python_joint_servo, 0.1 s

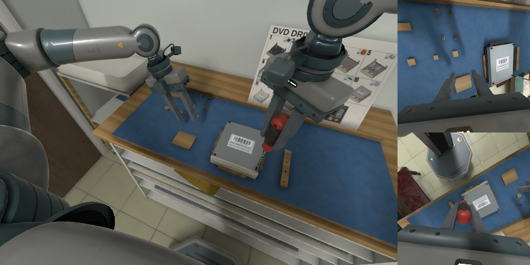R joints 137 16 -116 123 -54 62 126, 416 -29 199, 0 -1 -100, 63 78 0, 32. L joints 93 63 -92 120 -75 71 53, 506 238 79, -1 -40 -92, -2 -92 40, 50. Torso joints 589. Camera 125 31 510, 59 25 -77, 39 -92 0
right.servo_j([2.387, 0.287, -2.017, 2.145, -0.935, 1.084, 2.191])
right.gripper.move(0.032)
left.servo_j([1.622, 1.095, -1.597, 2.092, -1.304, 1.237, 0.933])
left.gripper.move(0.050)
torso.move(0.589)

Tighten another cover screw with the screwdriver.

right.servo_j([2.385, 0.287, -2.015, 2.147, -0.944, 1.081, 2.182])
right.gripper.move(0.023)
